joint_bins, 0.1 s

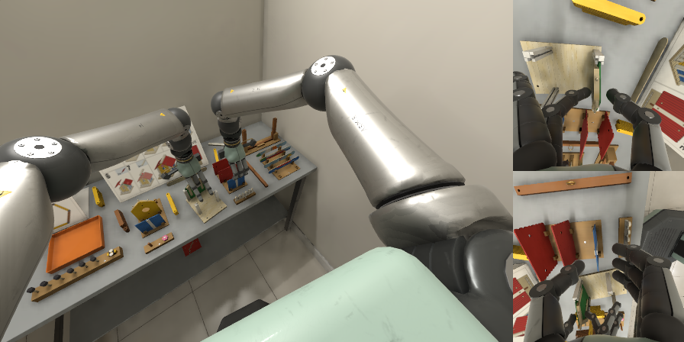R joints 103 16 -125 71 -63 21 -43, 637 -154 123, 0 0 -100, -99 -17 0, 40, tips 0 -29 145, 23 28 147, 0 28 147, -23 28 147. L joints 95 -4 -119 51 -68 15 -13, 667 22 102, 11 4 -99, 94 34 11, 22, tips 0 21 145, 23 -98 133, 0 -19 146, -23 -98 133. Torso joints 741. Base. Camera 130 -32 686, 62 -26 -74, -39 -92 0

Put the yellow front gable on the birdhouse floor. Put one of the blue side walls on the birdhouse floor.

128 128 128 128 128 128 128 80 128 128 128 128 128 128 128 128 128 128 128 128 128 128 128 128 128 128 128 50 128 128 128 128 128 128 128 128 128 128 127 127 128 128 128 128
